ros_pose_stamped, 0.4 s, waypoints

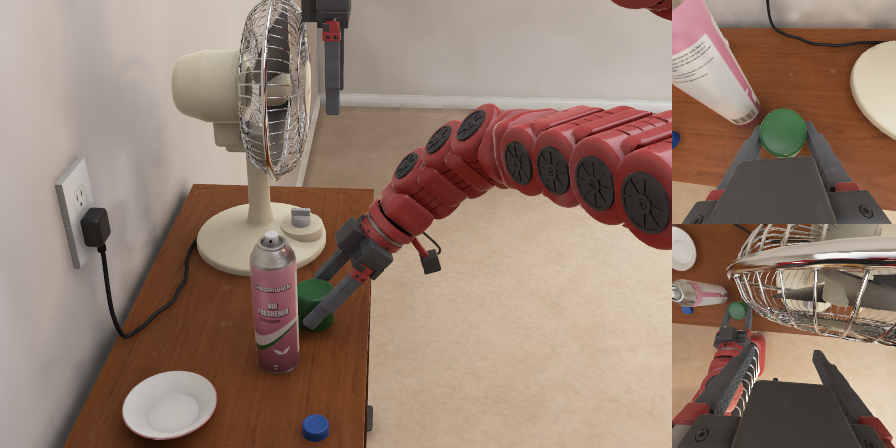R 599 -392 1236, 0 0 -100, 0 -100 0, 80. L 622 -248 987, 64 11 -76, 17 -99 0, 53. Camera 537 526 1590, 6 -85 -52, -100 -6 0
right_pose: {position: {x: 0.5986, y: -0.3917, z: 1.2362}, orientation: {x: -1.000, y: 0.000, z: 0.001, w: 0.001}}
right_gripper: {position: 0.0800}
left_pose: {position: {x: 0.6218, y: -0.2476, z: 0.9871}, orientation: {x: -0.935, y: -0.080, z: -0.344, w: 0.030}}
left_gripper: {position: 0.0532}

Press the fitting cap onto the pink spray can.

right_pose: {position: {x: 0.5987, y: -0.3915, z: 1.2366}, orientation: {x: -1.000, y: 0.000, z: 0.001, w: 0.001}}
left_pose: {position: {x: 0.6042, y: -0.2467, z: 1.0989}, orientation: {x: -0.934, y: -0.099, z: -0.342, w: 0.037}}
left_gripper: {position: 0.0483}
